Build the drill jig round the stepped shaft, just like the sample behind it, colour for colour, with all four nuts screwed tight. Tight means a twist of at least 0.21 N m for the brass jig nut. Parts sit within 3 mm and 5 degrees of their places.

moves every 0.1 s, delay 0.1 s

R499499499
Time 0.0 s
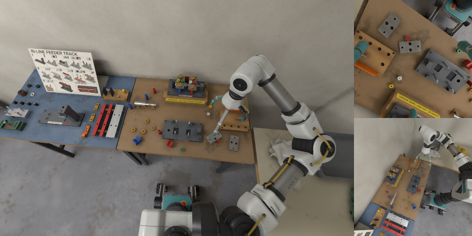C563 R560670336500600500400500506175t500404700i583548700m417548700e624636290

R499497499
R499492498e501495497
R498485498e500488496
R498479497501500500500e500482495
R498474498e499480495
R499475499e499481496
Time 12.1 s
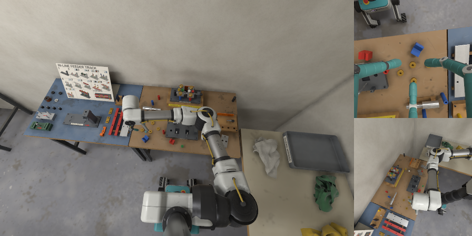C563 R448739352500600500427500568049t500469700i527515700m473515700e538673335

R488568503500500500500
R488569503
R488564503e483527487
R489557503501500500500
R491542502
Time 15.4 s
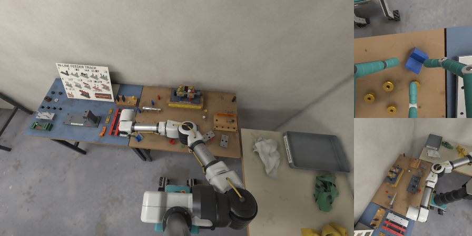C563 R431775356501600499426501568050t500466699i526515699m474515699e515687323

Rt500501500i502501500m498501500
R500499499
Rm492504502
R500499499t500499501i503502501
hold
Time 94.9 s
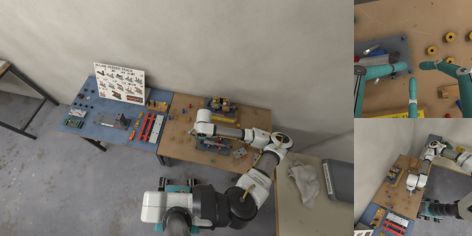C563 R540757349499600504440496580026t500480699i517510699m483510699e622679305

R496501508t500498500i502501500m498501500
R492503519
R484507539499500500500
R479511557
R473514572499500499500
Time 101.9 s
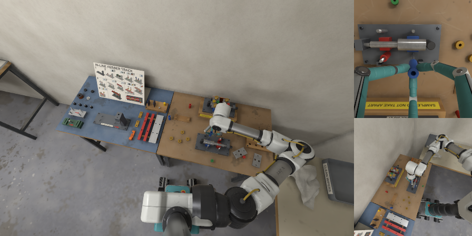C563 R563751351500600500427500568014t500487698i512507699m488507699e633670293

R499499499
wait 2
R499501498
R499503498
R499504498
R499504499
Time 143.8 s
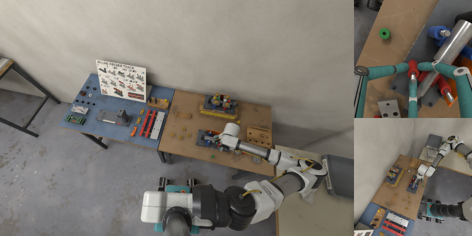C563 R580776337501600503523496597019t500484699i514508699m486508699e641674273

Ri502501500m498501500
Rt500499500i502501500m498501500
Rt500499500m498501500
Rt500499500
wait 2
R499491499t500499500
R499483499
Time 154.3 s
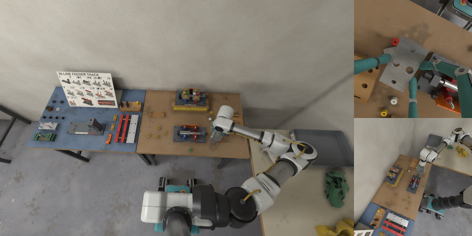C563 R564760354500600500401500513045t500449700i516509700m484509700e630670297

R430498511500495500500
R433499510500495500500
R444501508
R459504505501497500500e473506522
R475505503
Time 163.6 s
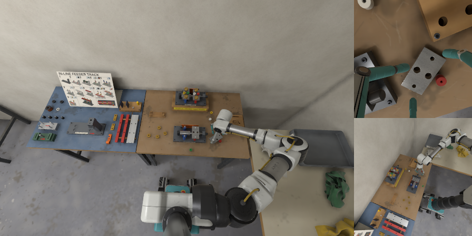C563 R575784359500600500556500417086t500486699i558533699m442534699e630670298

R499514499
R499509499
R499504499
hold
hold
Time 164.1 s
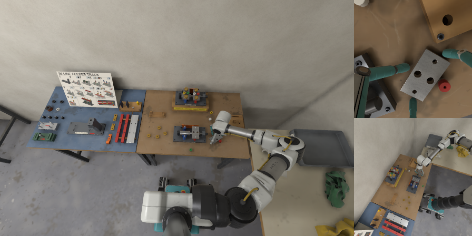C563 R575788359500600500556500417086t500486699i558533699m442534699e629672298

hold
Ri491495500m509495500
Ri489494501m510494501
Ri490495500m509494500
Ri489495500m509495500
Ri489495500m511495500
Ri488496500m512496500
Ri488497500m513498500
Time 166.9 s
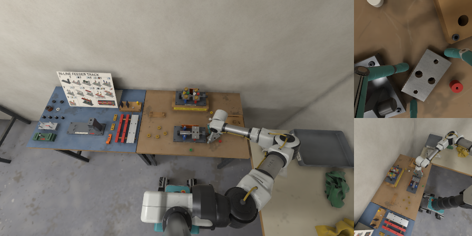C563 R571788362500600500556500417090t500484699i560535699m440536699e626673302

hold
Rm501499500
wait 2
R499490500
R499482499
R499477499
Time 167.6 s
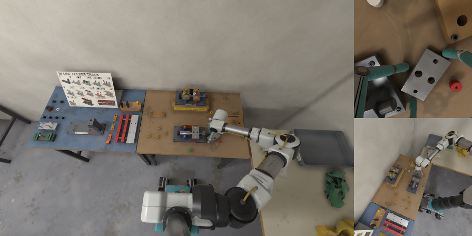C563 R571786362500600500556500417087t500484699i558533700m442534700e626672301

R501479496
R507485488
R514493478
R518501473500499500500
R517506475
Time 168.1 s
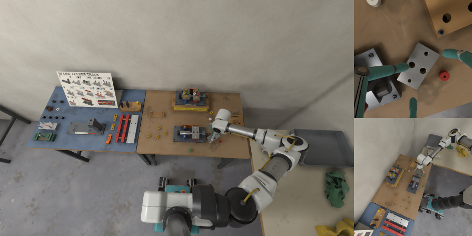C563 R575780357500600500556500417087t500484699i558533700m442534700e632669295

R510506483
hold
hold
hold
Rt500494499i492496500m509494500
Rt500489502i489494501m510494501
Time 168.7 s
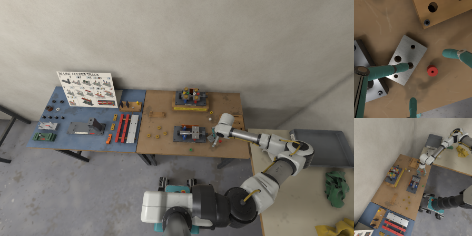C563 R577782353500600500557500418087t500484699i558533700m442533700e634670292

Rt500488503i489494501m510494501
Rt500488502i490494500m510494500
Rt500491501i490494500m510494500
Rt500493500i490494499m510494499
Rt500492499i490494499m510495499
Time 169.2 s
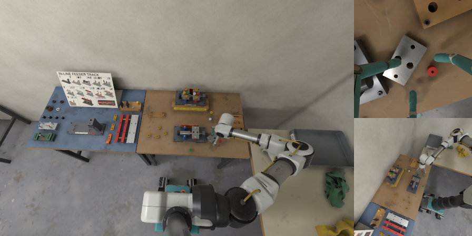C563 R577782353500600500557500418072t500466702i540523700m460523700e634670292

Rt500493499i491495499m509495499
Rt500492500i492496500m507496500
Rt500491500i493496500m506496500
Rt500492499i493496500m506496500
Rt500493499m505497500
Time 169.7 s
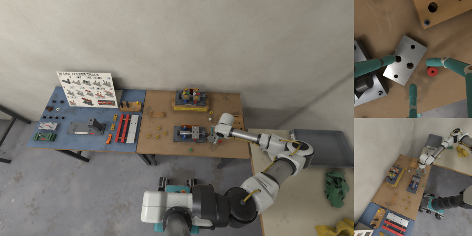C563 R577782353500600500557500418061t500452701i527516700m472516699e634670292

Rt500493499
R499499499t500493499
R499502499
R500505499
R499509499
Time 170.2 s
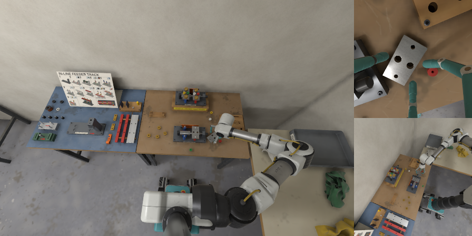C563 R577783353500600500557500418062t500442700i523514699m476513699e633670292

R499510499
R499510499
R499509499
hold
hold
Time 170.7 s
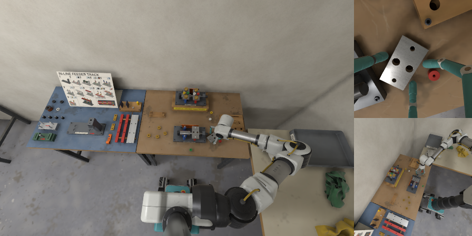C563 R578787353500600500557500418062t500442699i523514699m476513699e633672293

hold
hold
R499499499t500514500i492495500m508496500
hold
Rt500512500
Rt500514499i495496500m505496500
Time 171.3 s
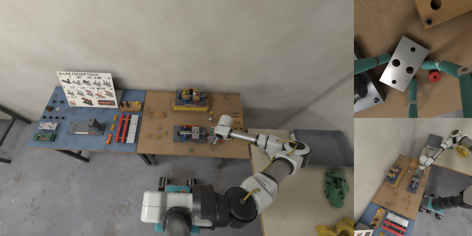C563 R577788353500600500557500418049t500450700i518511700m482511700e633672293

Rt500516499i493494499m506494500
Ri492491498m507491499
Rt500516498i491488496m508488497
Ri492486496m507486496
Ri493485496m505485496
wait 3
R498492500
R498483500e503490499
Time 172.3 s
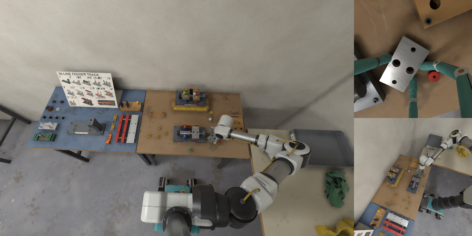C563 R578788353500600500557500418045t500450700i516510700m484510701e633672293

R499467500
R499452500
R497440499500502500500
R493438499500506500500
R481446501500517500500
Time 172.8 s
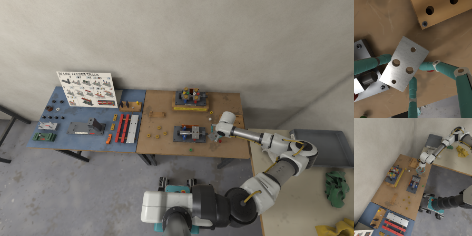C563 R577771353500600500556500417045t500450700i515510700m484509701e636664290

R468459503500529500500
R453475505500543500500e483497527
R443486507500554500500e475505535
R437494507500560500500e470508539
R435497507500563500500
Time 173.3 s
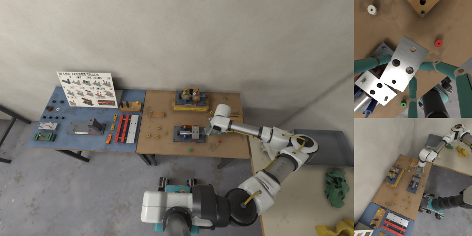C563 R561759355500600500504500400045t500450700i515510700m484509701e628663301

R435498507500564500500
R435498507500564501500
R435498507501563501500
R436498506501563500500e457516531
R438498506501561500500e455515529
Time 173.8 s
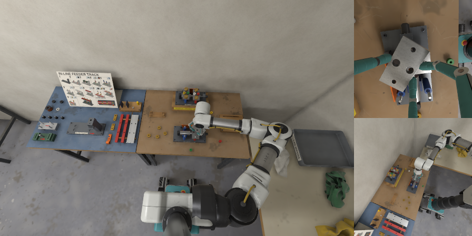C563 R534759358500600500422500438045t500450700i515510700m484509701e611670317

R443498505501556500500e457513525
R455502504501544500500
R469504503501531500500
R484505500500517500500
hold
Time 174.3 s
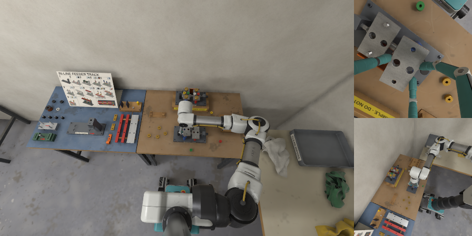C563 R514760361500600500400500502045t500450700i515510700m484509701e597676325

R498499499
hold
hold
R500499499
R500501498501499500500
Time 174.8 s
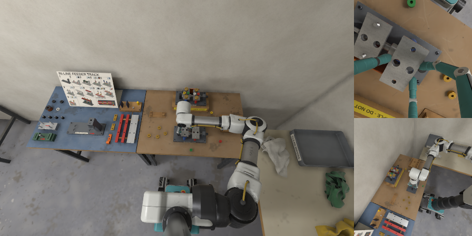C563 R514761361500600500400500505045t500450700i515510700m484509701e597676325

R500502498
R500502498
R499501499500500499500
hold
R498499499
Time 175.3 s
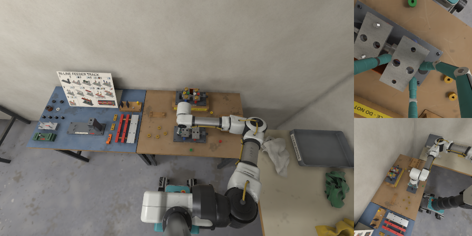C563 R514762361500600500400500505045t500450700i515510700m484509701e597677325

R498499499
R499499498
R499499498
R499500498
R499500499
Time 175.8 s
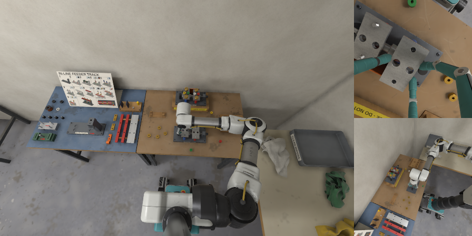C563 R514763360500600500400500505045t500450700i515510700m484509701e597677324

hold
hold
R499498499
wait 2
R500499499500500501500
R501501499500500502500
R501502499500500503500
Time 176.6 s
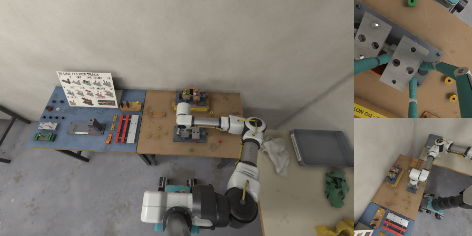C563 R514764360499600500400499505045t500450700i515510700m484509701e598678324

R501503499
R501502499
R500502499501500501500
R500502499
R500502499500500500500
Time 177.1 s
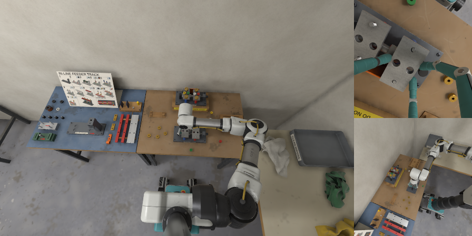C563 R514766360496600501400496504045t500450700i515510700m484509701e600679322

R499501499500500498500
R499502499
R498503499500500497500
R498503499500500496500
R498503499
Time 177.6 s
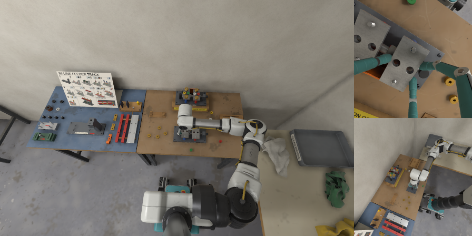C563 R514768361498600501400498504045t500450700i515510700m484509701e598680323

hold
R499500499
hold
hold
Rt500488500i507504500m493504500
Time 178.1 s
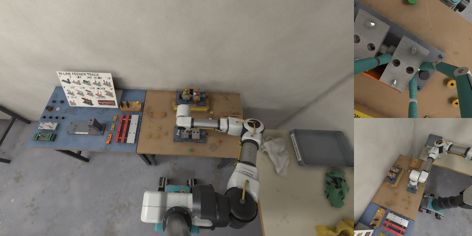C563 R514769361500600501400500504045t500450700i515510700m484509701e596680324

Rt500484500i508505500m492505500
Rt500484500m492505500
R499500499t500497500m497502500
Rt500507500i499499500m502499500
Rt500509499i498498499m503498499
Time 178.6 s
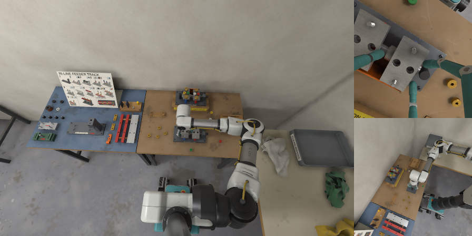C563 R514769361500600501400500504065t500438700i523514700m476514700e596680324

hold
Rt500503500
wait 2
R499492499
R498485499
R496475499500497500500
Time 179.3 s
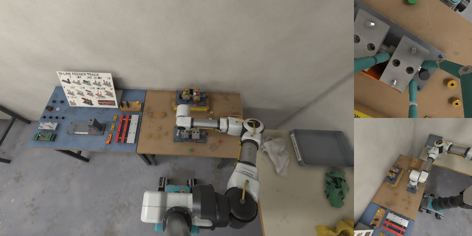C563 R514768361500600501400500504057t500444700i521512699m479512700e596680324

R490470500500493500500
R475475502500482500500
R459485504500470500500
R441499505499457500500e449493522
R432510506500449500500
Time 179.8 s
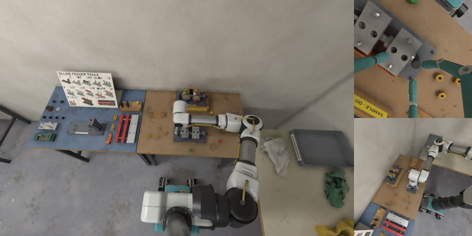C563 R504759362500600501402500480057t500444700i521512699m479512700e586675330

R435525505500451500500
R446537504500460500500
R466546502500474500500
R482547501501485500500
R494538500
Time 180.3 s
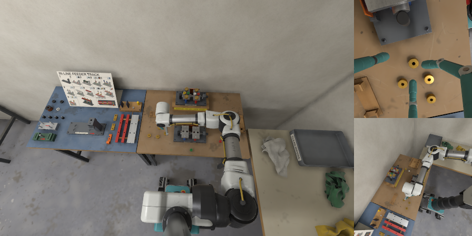C563 R483773364501600499430500429057t500444700i521512699m479512700e566681333

R498526499
R499514499501500501500
hold
hold
hold
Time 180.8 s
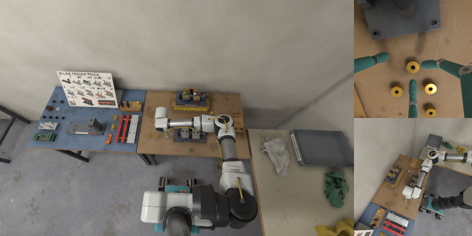C563 R482782364500600500432500426057t500444700i521512699m479512700e565685332

Rt500503500i501500500
Rt500508500
Rt500512500
Rt500512500
Rt500512500
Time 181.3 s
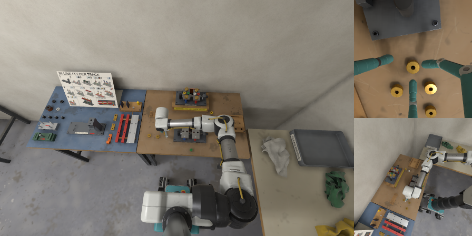C563 R482782364500600500432500426049t500457700i522512700m479512700e565685332

Rt500512500
Rt500512500
Rt500502499i497499499m502499499
Rt500507498i488493497m511494497
Rt500505500i501500500m499501500
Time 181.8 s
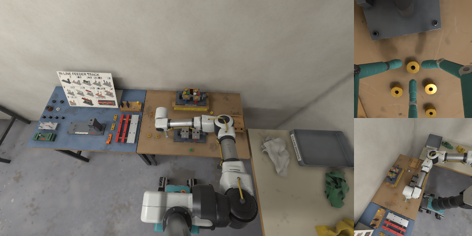C563 R482782364500600500432500426035t500470699i518510698m482510698e565685332

Rt500507500i495497499m505497499
Rt500501501i507504502m493504502
hold
Rm495503501
hold
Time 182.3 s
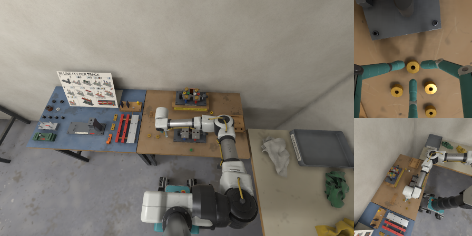C563 R482782364500600500432500426037t500475699i522512700m478512699e565685332

hold
R499504499
R499510499
R499514499
R499514499
R499510499
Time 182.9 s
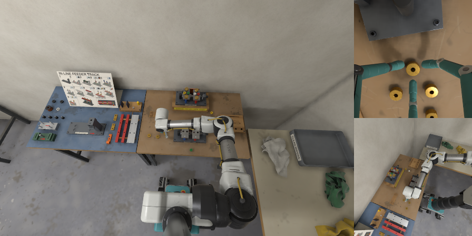C563 R482786364500600500432500426037t500475699i522512700m478512699e564687331

hold
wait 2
Rt500502500i497499500m502499500
Rt500504500i495497500m504498500
Rt500504500m504498500
Rt500504500i495497500m504498500
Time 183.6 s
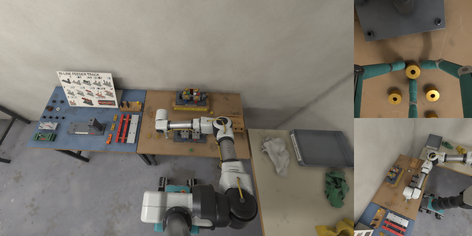C563 R482788364500600500432500426030t500478699i518510700m481511699e563688331

Rt500504500m504498500
Rt500504499i493496498m506497498
Rt500508497i488493495m511493496
Rt500511496i484491493m514491494
hold
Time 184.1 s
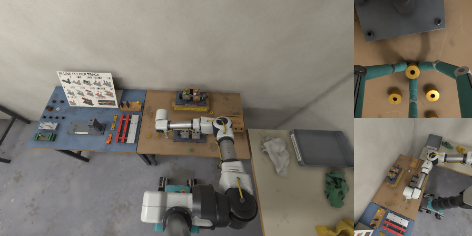C563 R482788364500600500432500426023t500482699i514508699m484509699e563688331

Ri486492495m515491495
R499498499t500511497i486492495m516491494
R499492499i485492495e500493503
R501484500500499500500t500512496
R508469500500492500500i484491494m517490493
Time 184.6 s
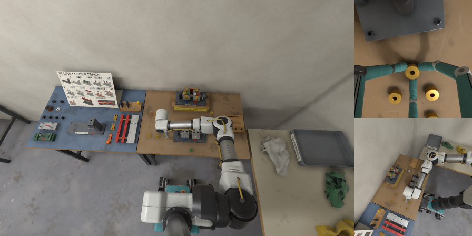C563 R482786364500600500433500426023t500482699i514508699m484510699e564686332

R519455501500483500500m517489493
R538444502500469500500t500512496i483490493m518489493
R554441503500456500500t500513496m518488493
R567448504499445499500t500514495i480489492m520487491
R573459504499439499500t500515495i479489492m521486491e563459487
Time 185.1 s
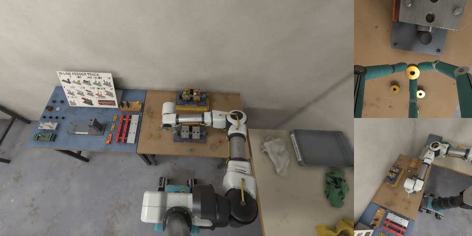C563 R499764365500600501474501403022t500482698i514508699m484510699e583671332

R576475504499436499500e561467481
R576487504499436499500
R572497504499438499500
R565502504500444500500
R550508503500457500500
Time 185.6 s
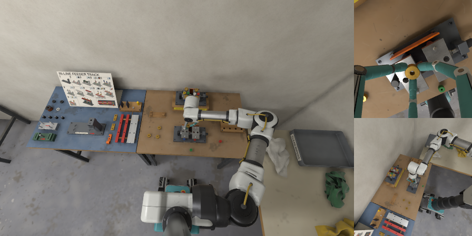C563 R530759368500600500561500421022t500482698i514508699m484509699e606661323

R534511501500470499500
R517509500500484499500
hold
hold
hold
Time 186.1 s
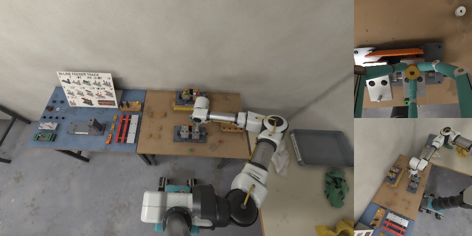C563 R539762368500600500580500440022t500482698i514508699m484509699e611662319

hold
R499501500499500501500
R500504501498500502500
R500506501
R500506501
R499504500
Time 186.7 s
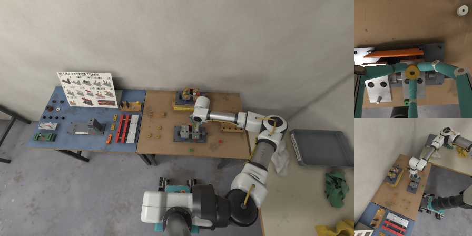C563 R539764369498600498580500440022t500482698i514508699m484509699e611663319

R498504499
R499504499
R499505499
hold
Ri480490492m522486490
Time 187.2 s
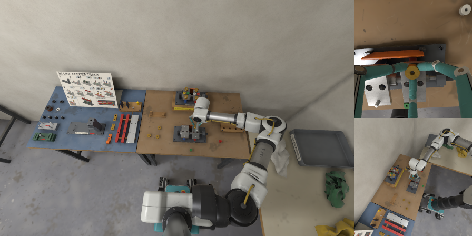C563 R539766369498600498580500440022t500482698i513508699m484509699e611664319

hold
R499500499
hold
R499500499500501500500
R499500499500509500500e500500500
R499500499500520500500
R499500499500536499500
R499500498501549499500
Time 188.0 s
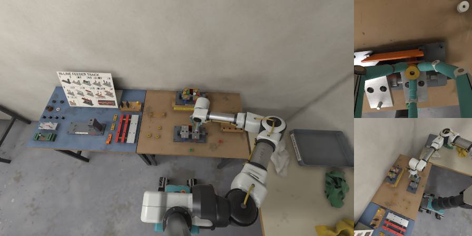C563 R539767369498600498571500430022t500482698i514508699m484509699e611664319

R499500498501560499500e504507496
R498500499501567499500
R498500499500571499500
R498500500500572499500
R499500500500573499500e500509498
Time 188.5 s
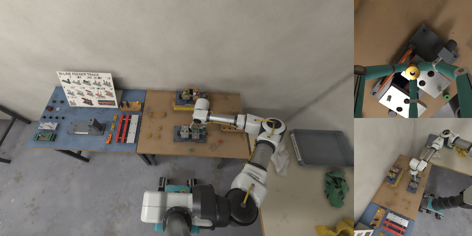C563 R539766369499600500488500401022t500483698i514508699m484510699e611668318

R499500500500573499500
R499500500500573499500
R499500500500573500500
R499500500500573500500t499514496i478491492m520484491e502510496
R500500500500573500500
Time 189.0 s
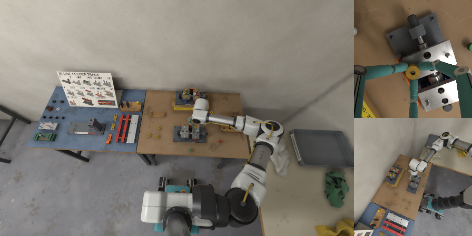C563 R539767369500600500407500463022t500483698i515508699m485510698e612673317

R500500500500573500500
R500500500500573500500
R500500500500573499500e501512495
R500500500500573499500
R500500500500573499500
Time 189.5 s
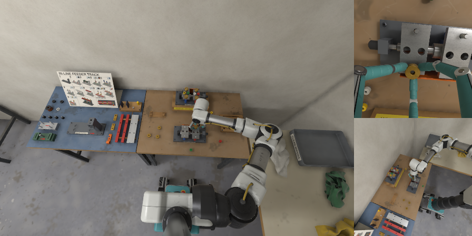C563 R539767369500600500423500564022t500482698i514509699m485510698e611677315

R501500500501573500500e502512494
R501500499501573500500
R501500499500573500500
R501500499500573500500e500513495
R500500499500573500500
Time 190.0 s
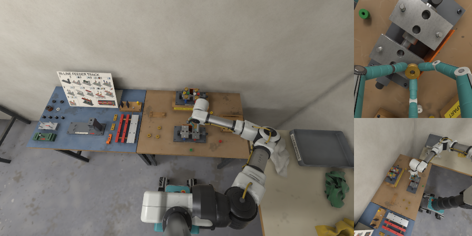C563 R539767369500600500520500598022t500482698i514509699m485510698e612683313

R500500498500573500500t499515495i480489492m520484491
R500500498500573500500e499514494
R500500498500573500500
R499500498500569499500
R499500498500548500500
